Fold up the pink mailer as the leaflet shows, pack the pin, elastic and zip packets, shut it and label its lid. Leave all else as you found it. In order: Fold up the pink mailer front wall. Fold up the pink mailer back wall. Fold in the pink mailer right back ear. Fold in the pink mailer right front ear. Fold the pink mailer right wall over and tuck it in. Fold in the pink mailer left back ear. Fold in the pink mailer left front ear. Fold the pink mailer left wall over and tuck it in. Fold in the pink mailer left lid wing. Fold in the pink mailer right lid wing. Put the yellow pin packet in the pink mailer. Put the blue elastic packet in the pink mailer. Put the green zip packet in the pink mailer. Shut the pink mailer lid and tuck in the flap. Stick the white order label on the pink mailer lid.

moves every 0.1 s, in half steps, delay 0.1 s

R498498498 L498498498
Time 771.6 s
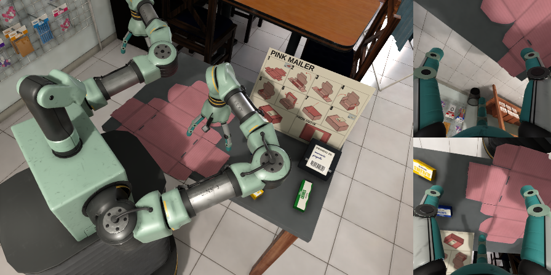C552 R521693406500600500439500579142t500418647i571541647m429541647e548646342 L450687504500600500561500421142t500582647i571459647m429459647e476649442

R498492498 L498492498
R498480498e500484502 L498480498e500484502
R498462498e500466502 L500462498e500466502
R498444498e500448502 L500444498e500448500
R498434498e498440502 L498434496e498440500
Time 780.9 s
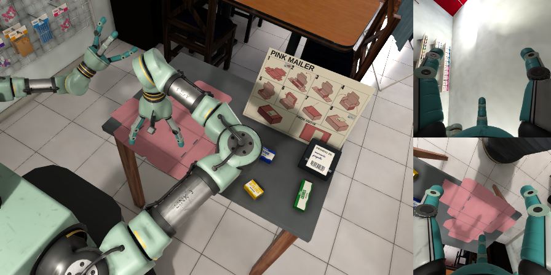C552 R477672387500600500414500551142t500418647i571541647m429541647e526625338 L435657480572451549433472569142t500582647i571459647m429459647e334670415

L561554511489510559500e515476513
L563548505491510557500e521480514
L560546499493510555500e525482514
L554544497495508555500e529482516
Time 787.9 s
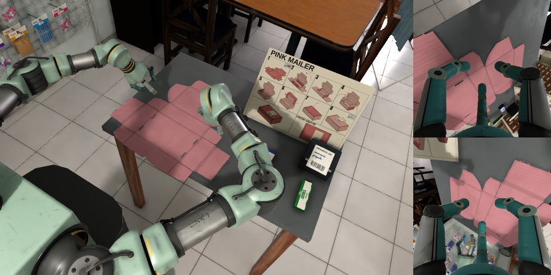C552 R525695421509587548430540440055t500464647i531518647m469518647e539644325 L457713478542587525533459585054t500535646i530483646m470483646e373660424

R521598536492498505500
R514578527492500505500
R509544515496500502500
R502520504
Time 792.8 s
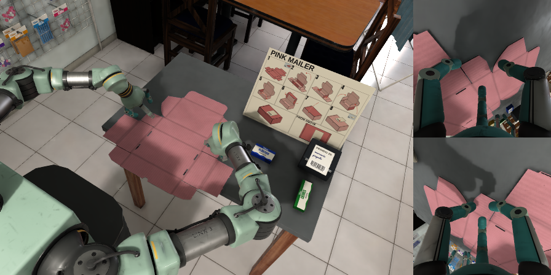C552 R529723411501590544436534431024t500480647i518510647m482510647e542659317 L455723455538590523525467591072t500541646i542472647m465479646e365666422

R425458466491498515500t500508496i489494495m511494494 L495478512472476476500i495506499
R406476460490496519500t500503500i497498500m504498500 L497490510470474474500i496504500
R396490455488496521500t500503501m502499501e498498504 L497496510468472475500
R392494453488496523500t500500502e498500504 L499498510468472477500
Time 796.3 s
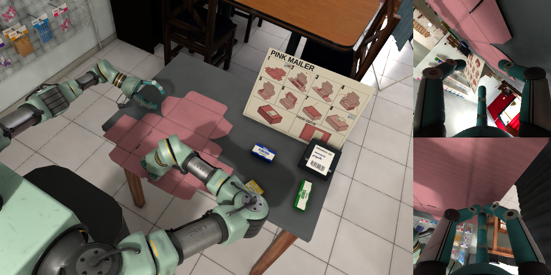C552 R467727386464590525434494425005t500489647i509505647m491506646e537668321 L465720464589538473471590532067t500541646i536479646m464479646e386679417

hold
hold
R500510498
R500524498
R500536496
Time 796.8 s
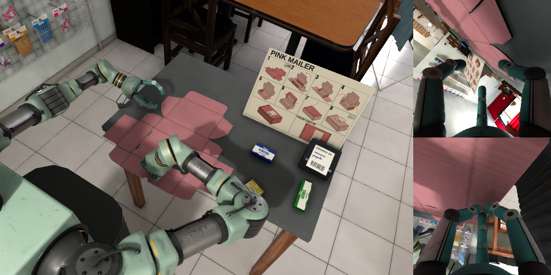C552 R467727386464590525434494425005t500489647i509505647m491506646e537669321 L465720464588538473471590532067t500541646i536479646m464479646e386679417

R500542496 L501496492
R502542496 L513496483500500498500
R500538498 L530494473498502496500
R500526498 L547494464497502494500
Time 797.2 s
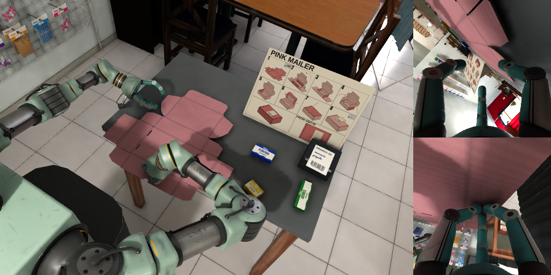C552 R468734386463590525434494425005t500489647i509505646m491506646e537673320 L465720463589538473471590532067t500541646i536479646m464479646e386679416

R500510498 L559494459497500492500
R500484498 L557496459497500492500
R502460500500498500500t500499500 L547496462497500494500
R503436508 L530494473498500496500
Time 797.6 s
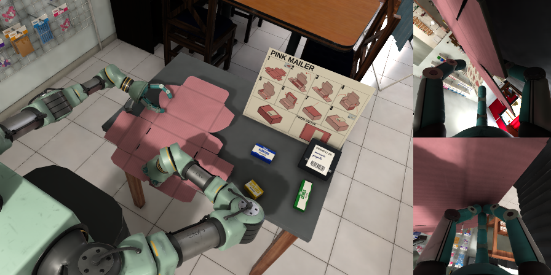C552 R468737386463590525434494425005t500490646i509505646m491506646e536675320 L474720458590534472475592531067t500541646i536479646m464479646e388682414

R508426517500496502500e507452515
R512428541505496508500
R522442568507496513500 Lt500499501
R528460592510496517500
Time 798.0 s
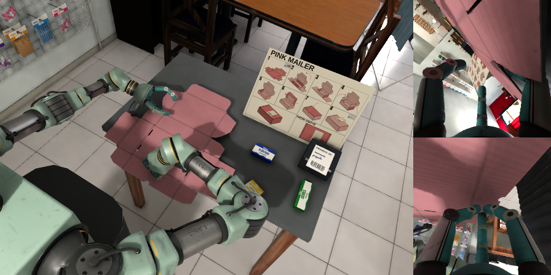C552 R469726389462589525436494424005t500489647i509505646m491506646e537668322 L478720455590532471476593530067t500542646i536479646m464479646e389684413

R533474606512496521500
R533486608512496521500
R531496602514496521500
R523518580511498515500
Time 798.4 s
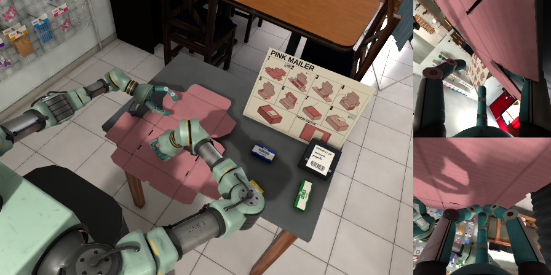C552 R474721406452583528439491422006t500489647i509505646m491506646e534668326 L478720456590532471476593529066t500541647i536479646m464479646e389684413

R515538553
R507552530 Lt500500499
R503552516502500502500
R501548506
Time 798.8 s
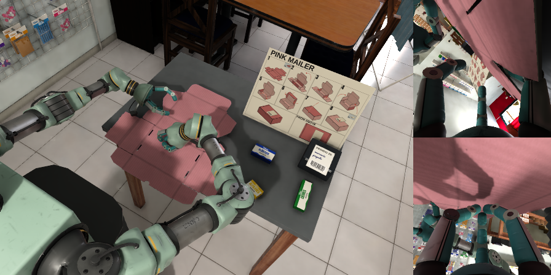C552 R477726417446578531440490420006t500489647i509505646m491505646e529673331 L478720456590532471477593530066t500541647i536479646m464479646e389684413

R498538500
R498536498
R498536496i503500501
R498532496498500498500t500499501 Lt500496500
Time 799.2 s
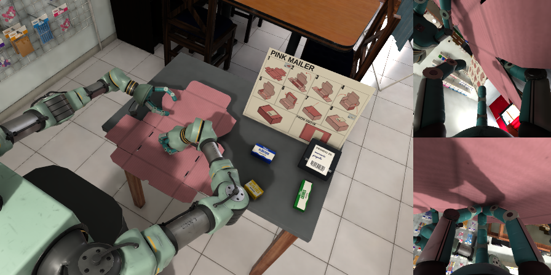C552 R477732419445577532440491420003t500490646i505506645m491506646e527677332 L478720455590532471476593529069t500545647i536479646m464479646e389684413

Ri507499503 Lt500495500
Lt500494500
Rt500496503i509499504 Lt500493499
Rt500495503i510498504 Lt500493499
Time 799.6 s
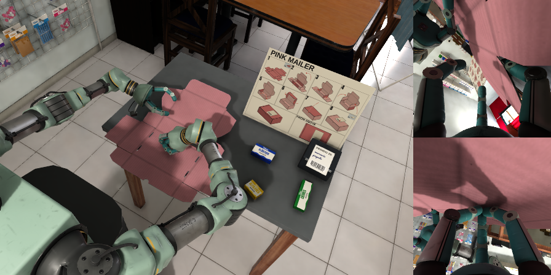C552 R478733419445577533440492420002t500492645i504507644m490506647e527677332 L478720455590532471477593529069t500545647i536479646m464479646e390684413

R495526490t500494504i511498505 Lt500492499
Ri512498505 L499494494502502500500
Rt500493504i513498505 L495488488512506495500
Ri514498505 L490482479523510488500t500493499
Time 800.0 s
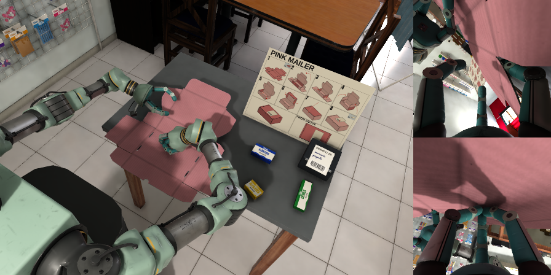C552 R478733419445577533440492420002t500492645i504507645m490506647e527677332 L478720455590532471477593530067t500543647i536479646m464479646e390684413

Rt500492504i515497505 L483478471531516483500t500493499
Rt500491504i517497505 L479476466536518479500t500493499
Rt500491505 L477474462536520479500
Rt500490505i519497506 L476474460536522477500
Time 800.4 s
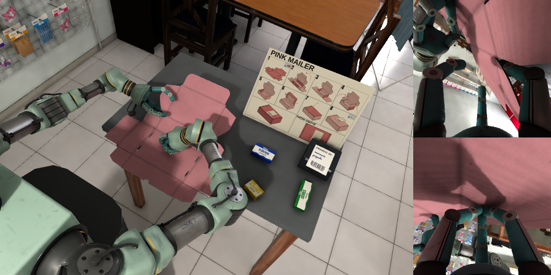C552 R478732419445577533440492420002t500492645i504506645m490506647e527677332 L476717452591529469487588545066t500541647i536479646m464479646e382687413

Ri520497506 L474476458536522479500
Rt500489505i521497506 L472480456538520479500
Ri522497506 L472486456538518481500
Rt500489505i523497506 L472490456540516480500t500496499
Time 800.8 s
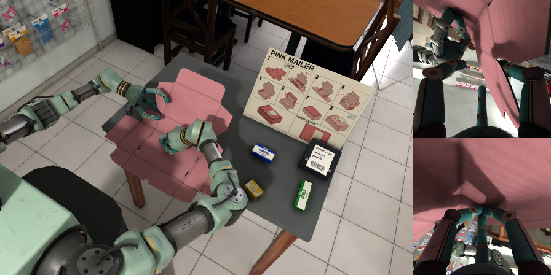C552 R478732419445577533440492420002t500491646i505506645m490506647e527677332 L472712445590525464504577564066t500540646i536479646m464479646e374691412

Rt500489505i523497506 L474496456541516482500
Ri524498506 L474500456541516482500
Rt500489504i525498506 L474504458539516485500t500498500
Ri525499506 L477506468531512487500
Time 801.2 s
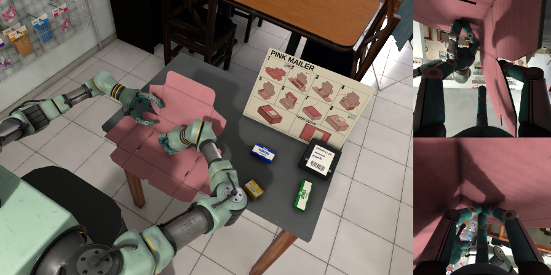C552 R477732419445577533440492420003t500490647i506504645m490506647e527677332 L468711438589524462519558579065t500539646i536479646m464479646e366695410

Ri526499506 L491508493508504499500
Ri526500506 L508508519485494509500t500498500
R501530494i527501506 L519510538467488519500
Ri527501507 L524512548460484522500
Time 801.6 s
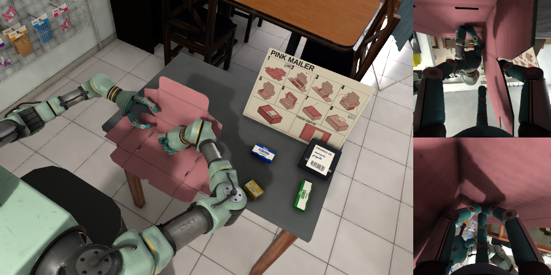C552 R477732419445577533440492420004t500488647i506504645m490506647e527677332 L466711436589524461523549584066t500540647i536479646m464479646e363696410

Ri528501507 L523518552460482524500t500499499
Rt500491503 L519524553460482524500
Ri529502507 L507528558464482525500
Ri530502508 L491528561468482525500t500499500
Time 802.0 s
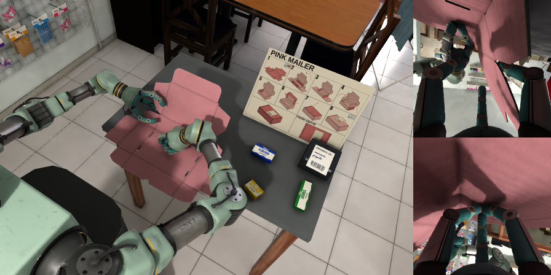C552 R477732419445577533440491420004t500488647i507504645m490506647e526677332 L470714444589526463509569572066t500540646i536479646m464479646e372691412

Rt500492504 L459518564480482522500t500500501
Ri531503508 L429506562490484519500t500501500
Ri532504509 L404498552496484518500t500501500
Rt500492503 L399494535498486520500t500501500
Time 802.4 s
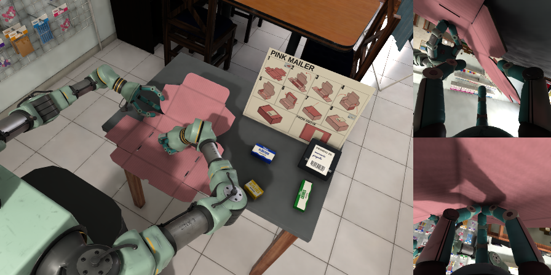C552 R477732419445577533441491420004t500488647i507504645m490506647e526677332 L465717455589533468493579561066t500540647i536479646m464479646e375686415

Rt500493503i533504508 L407490496498488522500e391510495
Ri534505508 L424486460498492524500e382512484
L432482432498492524500
Rt500494503i535505509 L435480417496492526500
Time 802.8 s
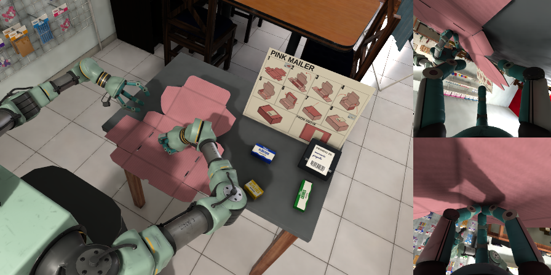C552 R477732419445577533440491420004t500488647i506504645m490506647e527677332 L449716457586543474479578559066t500541647i536479646m464479646e358686415

Ri536506509 L436480405496492526500
L441484395496492524500
Ri537507508 L450490388496492520500
Rt500495502i538507508 L462496381496492518500
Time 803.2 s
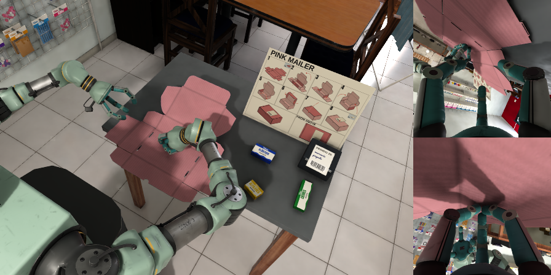C552 R477732419445577533440491420004t500488647i506504645m490506647e526677332 L437714443580556478464574557066t500541647i536479646m464479646e337685411

L475500378495492514500
Ri539508508 L483504373497492512500
Ri540508508 L487508373497492510500
L489508372497492510500
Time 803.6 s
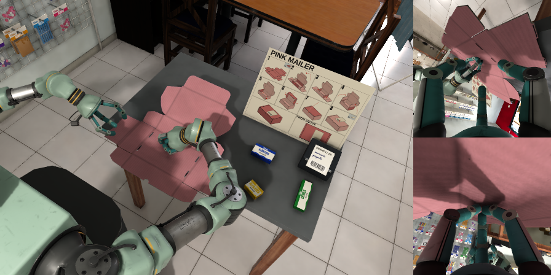C552 R477732419445577533440491420004t500489647i506504645m490506647e526677333 L431714423575563481454571553066t500541647i536479646m464479646e324683405

Rt500496501i541509508 L493512372497492508500
Ri542509508 L497514374499492508500
L514524380500492504500
Ri543510508 L539538394504492502500
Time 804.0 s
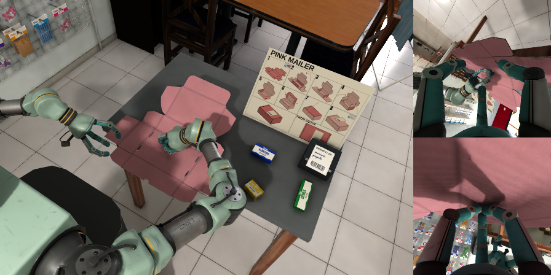C552 R477732419445577532440491420004t500488647i506504645m490506647e526677333 L429717401573567484448569550066t500541647i536479646m464479646e318684401

Rt500497501i544510508 L560552407506494497500
Rt500498501 L575560415508494495500
Ri545511508 L579558437507492493500
L581548467505490494500
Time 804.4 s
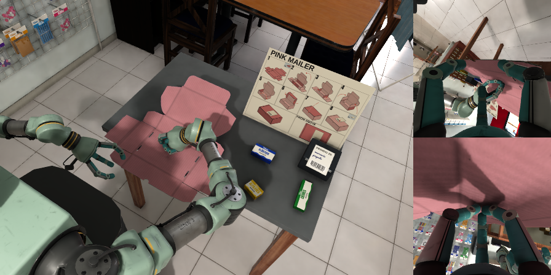C552 R477732419445577532440491420005t500488647i506504645m490506647e526677333 L439726383574567490446568550066t500541647i536479646m464479646e329701395

Rt500499501i546511508 L574536500503488494500
L566526518504488496500
Ri547511507 L546518520502490496500
Rt500499501 L525508514
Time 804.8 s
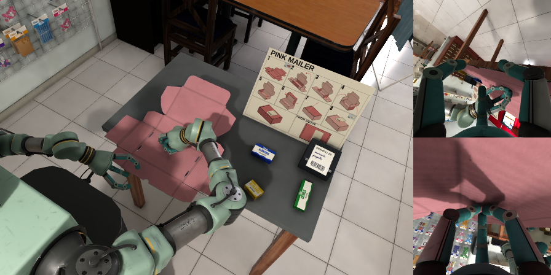C552 R477732419445577532440491420004t500488647i506505645m490506647e526677333 L451732382577564496445568548066t500541647i536479646m464479646e339710392

Ri548511507
hold
hold
Rt500499500i548510507 L506482497506506499500e510486519
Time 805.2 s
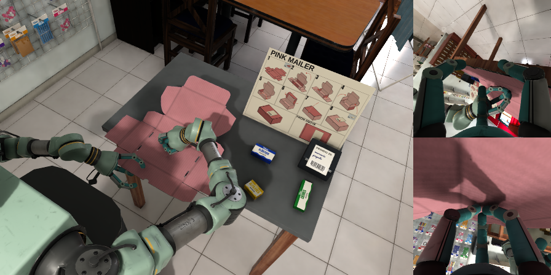C552 R477732419445577533440491420005t500489647i507505645m490506647e526677333 L453733383577564498445569547066t500541647i536479646m464479646e340711391

L510464495510512501500t500501500
Ri549510507 L511446493520522500500
L511438493530528499500
L514436501536532497500t500497500
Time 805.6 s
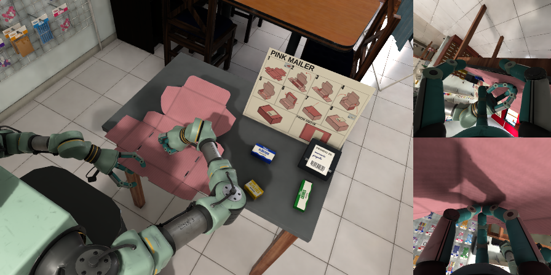C552 R477732419445577532440491420005t500488647i507505645m490506647e526677333 L454728382577564496448566555068t500544647i536479646m464479646e342709395

L517440509540534497500
L520448520540534499500t500496500
Rt500500501 L524458528540534499500t500496500
Rt500501500 L527470538540532499500e524446546
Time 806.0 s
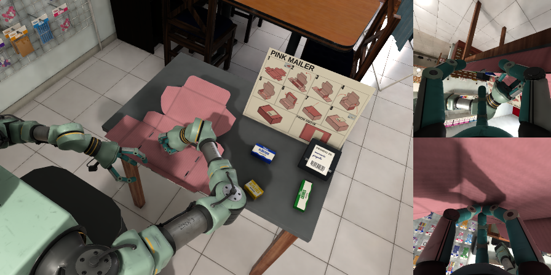C552 R477732419445577532440491420005t500488647i507505645m490506647e526677333 L456719384577564496461552576067t500542647i536479646m464479646e346702402

L530482546540532499500e520450540
Ri549509507 L532496551540532499500
L533510553540534499500
L531524552538532499500t500502500
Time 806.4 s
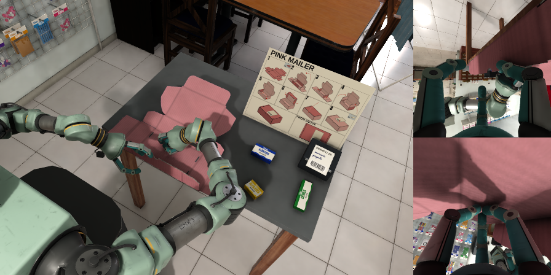C552 R477732419445577533440491420004t500489647i507505645m490506647e526677333 L461717391577564496476534591064t500538646i536479646m464479646e349694409

L528536550534528499500t500503500
L526540542524520498500t500505501
L521538532514512499500t500506501
L512528521t500507501
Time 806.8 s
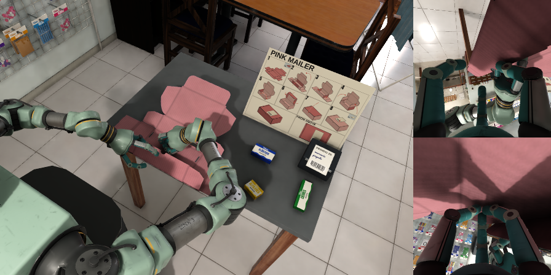C552 R477732419445577532440491420004t500489647i507505645m490506647e526677333 L465722398577564496490518598063t500536645i536479646m464479646e351692411

L505516510t500510502
Ri549509507 L496502494t500514503
L482484481t500517504
L459462471t500517504e466476507
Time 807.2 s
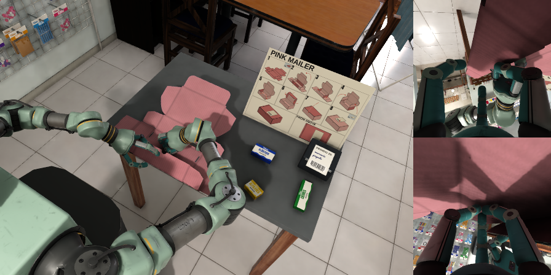C552 R477732419445577533440491420004t500489647i507504645m490506647e526677333 L465723399577563497492515598062t500535645i536479646m464479646e351692411

L437442471t500515502
L416432483496500500500
L404434502492498501500
L400448531482496502500t500501500
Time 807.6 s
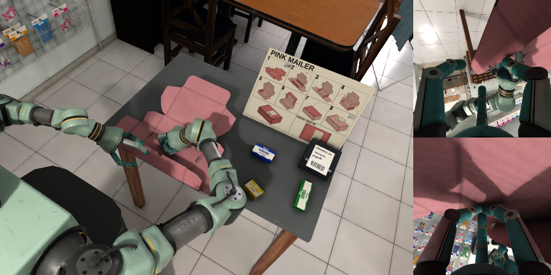C552 R477732419445577532440491420004t500489647i507505645m490506647e526677333 L455714395577564496491516598072t500550647i536479646m464479646e344688412

L400464555474494504500t500494500
L404474572468492505500t500491499e396428479
L409480582466490503500
L426484595466488501500t500496499
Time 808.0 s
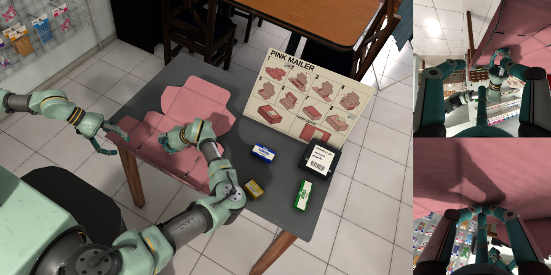C552 R477732419445577532440491420004t500489647i507505645m490506647e526677333 L438708404576564490487530594068t500544647i536479646m464479646e326677409

L447490605464488499500
L478500614466488497500t500499500
L504510620465488495500
L525518622467488493500
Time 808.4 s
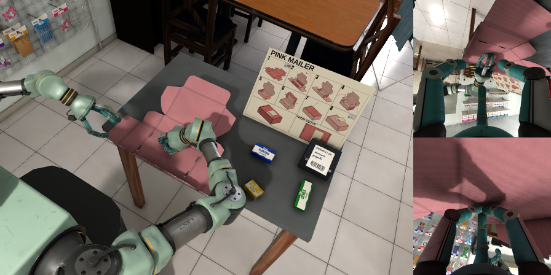C552 R477732419445577532440491420004t500489647i507504645m490506647e526677333 L430707422577561483481548585067t500542646i536479646m464479646e318671407

Ri550508507 L536522621469488493500
L544526617471488494500
L554534610471488494500
L563542601472488496500
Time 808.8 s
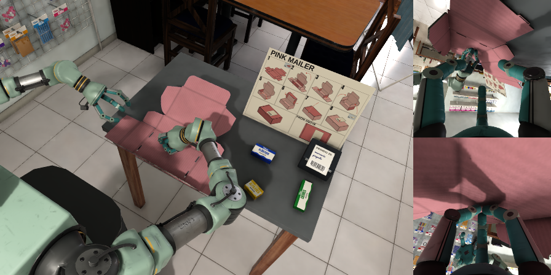C552 R477732419445577532440491420004t500489647i507504645m490506647e526677333 L436711442581554477478564574066t500541646i536479646m464479646e331676412

L568548591474486496500
L563544575478488498500
L551536556484490499500
L531522533490494499500
